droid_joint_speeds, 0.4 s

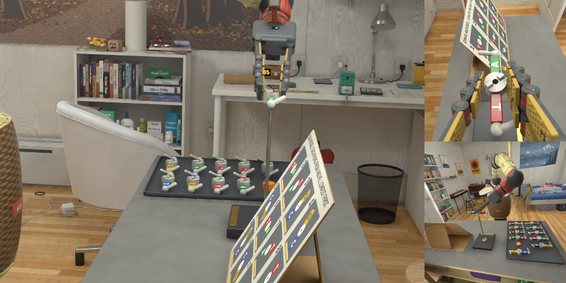R joints -16 30 50 33 129 -91 118, 739 -16 301, -2 -82 -57, -100 2 1, 30. Torso joints 296. Camera 696 -1428 527, -5 97 -24, 100 6 3

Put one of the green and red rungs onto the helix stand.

[0.00, 0.01, 0.01, 0.01, 0.00, 0.02, 0.02, 1.00, 0.000]
